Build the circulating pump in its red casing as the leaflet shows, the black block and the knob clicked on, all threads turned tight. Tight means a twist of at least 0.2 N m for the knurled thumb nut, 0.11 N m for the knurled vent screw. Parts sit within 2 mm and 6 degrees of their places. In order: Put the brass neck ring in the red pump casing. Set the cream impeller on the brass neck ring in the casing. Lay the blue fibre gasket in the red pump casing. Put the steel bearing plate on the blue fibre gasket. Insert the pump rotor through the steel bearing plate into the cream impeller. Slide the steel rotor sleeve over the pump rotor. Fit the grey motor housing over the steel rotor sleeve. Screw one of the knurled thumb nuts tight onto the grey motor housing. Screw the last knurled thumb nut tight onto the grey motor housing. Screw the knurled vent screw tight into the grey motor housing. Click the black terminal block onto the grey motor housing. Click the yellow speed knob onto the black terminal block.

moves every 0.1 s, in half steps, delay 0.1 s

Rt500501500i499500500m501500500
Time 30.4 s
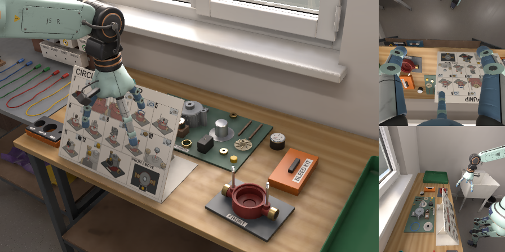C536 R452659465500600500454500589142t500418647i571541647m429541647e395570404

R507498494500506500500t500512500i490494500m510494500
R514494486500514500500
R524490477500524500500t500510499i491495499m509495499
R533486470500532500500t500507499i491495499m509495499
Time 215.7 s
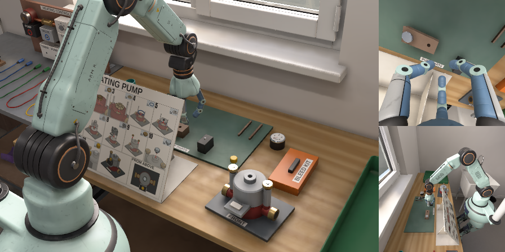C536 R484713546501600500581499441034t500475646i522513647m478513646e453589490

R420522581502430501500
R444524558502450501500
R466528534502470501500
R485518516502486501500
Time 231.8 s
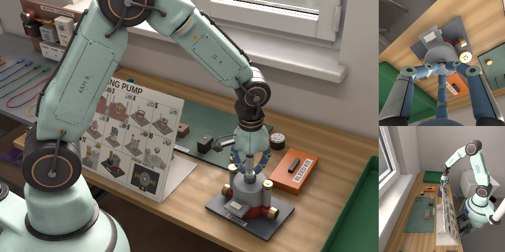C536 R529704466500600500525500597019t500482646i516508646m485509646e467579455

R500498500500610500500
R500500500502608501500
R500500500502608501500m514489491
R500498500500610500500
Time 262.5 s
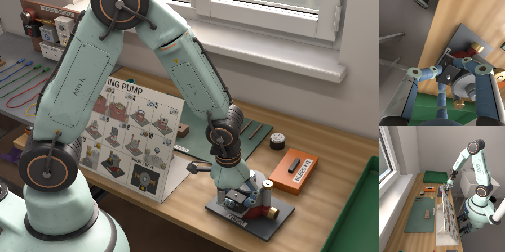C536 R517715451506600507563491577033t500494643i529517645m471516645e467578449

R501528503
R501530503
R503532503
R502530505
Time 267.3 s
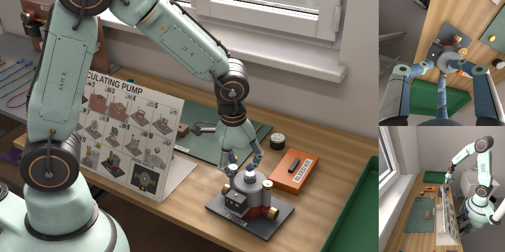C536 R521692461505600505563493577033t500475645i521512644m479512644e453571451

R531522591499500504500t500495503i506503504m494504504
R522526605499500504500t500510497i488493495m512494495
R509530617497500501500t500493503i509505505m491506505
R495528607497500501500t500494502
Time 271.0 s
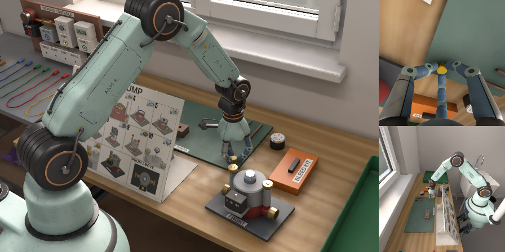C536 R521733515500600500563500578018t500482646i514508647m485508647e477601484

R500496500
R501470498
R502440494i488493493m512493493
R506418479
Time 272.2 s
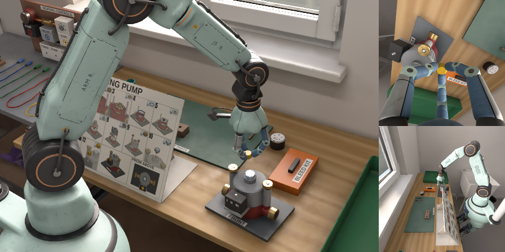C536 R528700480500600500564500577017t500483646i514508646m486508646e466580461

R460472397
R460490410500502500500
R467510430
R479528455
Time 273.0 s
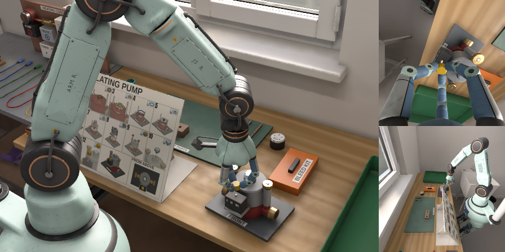C536 R519702454500600501564500576016t500483646i514508646m486508646e459574450

hold
hold
hold
Rt500510495i488494493m511492493
hold
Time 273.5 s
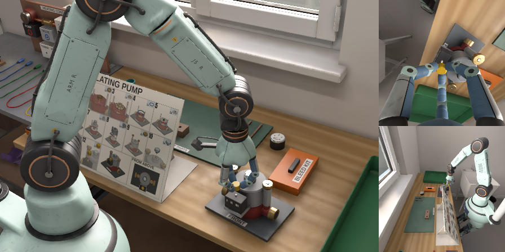C536 R519702454500600500564500577016t500483646i514508646m486508646e460574450

hold
R500508500
R500518500
R500524500
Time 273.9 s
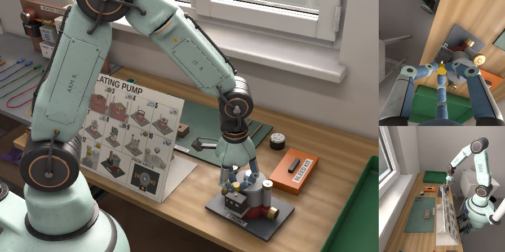C536 R519703454500600500564500577016t500483646i513508646m485508646e460574450

R502524501
R500522500
R500520500
R500512500
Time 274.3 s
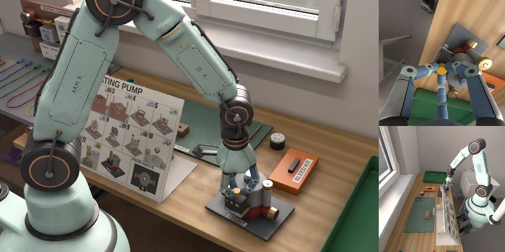C536 R519708454500600500564500577016t500483646i513508646m485508646e464576451

hold
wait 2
R500502500t500519490i478486485m524487485
Rt500531479i465479468m536480468
R500504500t500536473i460476459m541477458
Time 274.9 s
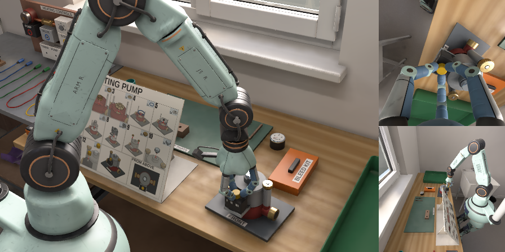C536 R519709454500600500564500577016t500483646i513508645m486508646e465577451

R500506500i460476458
R500510500m540475458
R502516501t500534474
R502520501
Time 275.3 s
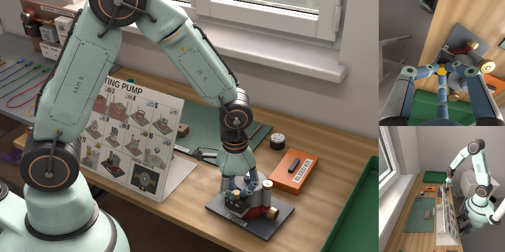C536 R519710454500600500564500576014t500485645i513507645m487509645e465577451

R503524499
R503528499
R502530501
R502532501
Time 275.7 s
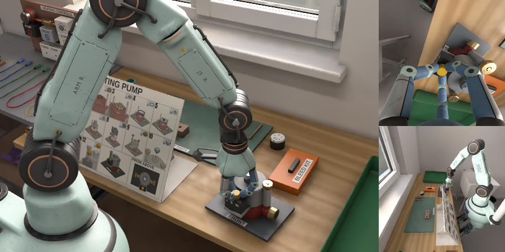C536 R519710454501600500564499576014t500485644i513507644m487508644e466577451

hold
R503532499t500534476m540476460
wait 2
R502522501
R502512501
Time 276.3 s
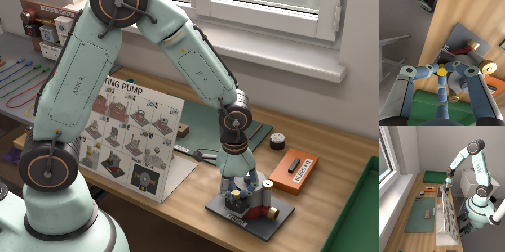C536 R519711454501600500564499576014t500485644i513507644m488509644e466578451

R500506500
R500502500
R500500500
R503498499
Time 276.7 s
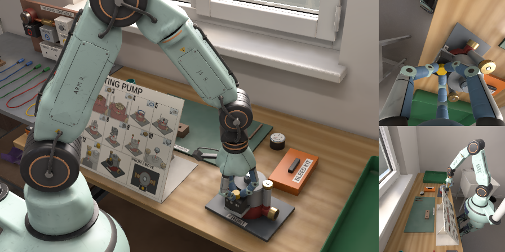C536 R519710454500600500564500576014t500485644i513507644m488509644e465577451

hold
hold
hold
R500498500
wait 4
Rt500519489i476487483m524485483
Rt500501500i499500500m501500500
Rt500498500i501501500m499501500
R500498500t500496500i503502500m497502500
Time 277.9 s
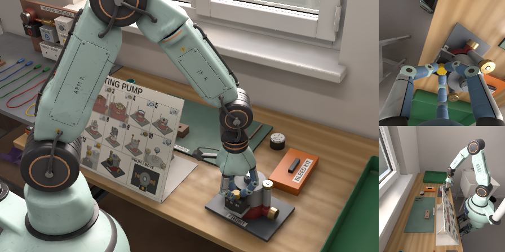C536 R519710454500600500564500576016t500483645i514507645m487509645e465577451

R500494500t500489500i510506500m490505500
R500486500t500473501i523514500m476513500
R500470500t500479501i521513501m479511501
R498454499t500487501i513508501
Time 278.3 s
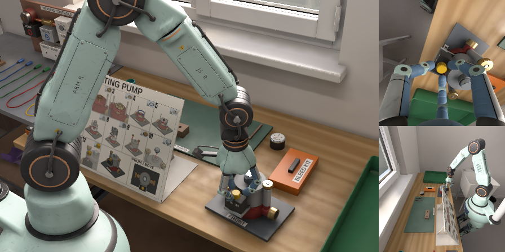C536 R519708454500600500564500577040t500470646i524513646m477514646e464576451

R500440500
R500434500i501501500
R500432500
R498440499
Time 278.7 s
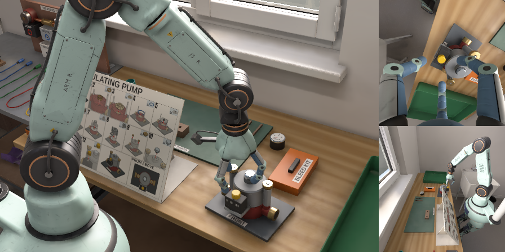C536 R519695454501600500564499577069t500457647i537521647m463522646e455572450

R500456500
R500470500
R500486500
hold
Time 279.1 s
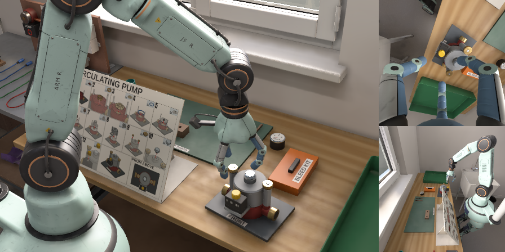C536 R519685454500600500564500576070t500457647i537521646m463522646e448569449

hold
hold
hold
hold
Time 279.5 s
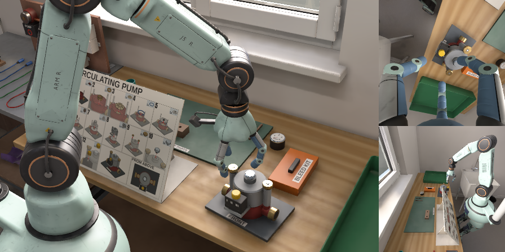C536 R519685454500600500564500576070t500457647i537521646m463522646e448569449

hold
hold
hold
hold
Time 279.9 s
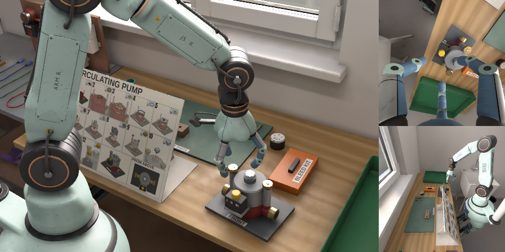C536 R519685454500600500564500576070t500457647i537521646m463522646e448569449

done
